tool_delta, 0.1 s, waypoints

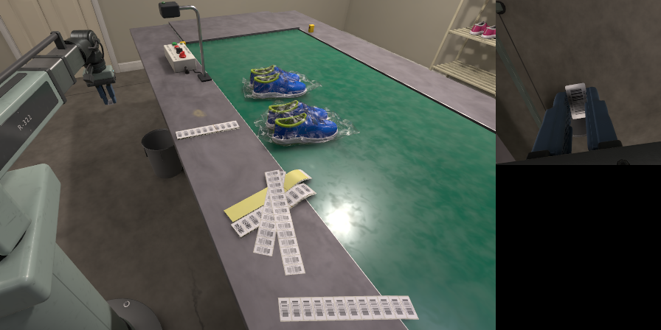R -528 519 944, 2 100 4, -95 3 -30, 19. Camera 1339, 0 67 74, 100 -1 0

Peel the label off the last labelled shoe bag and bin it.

R426506595503495501495
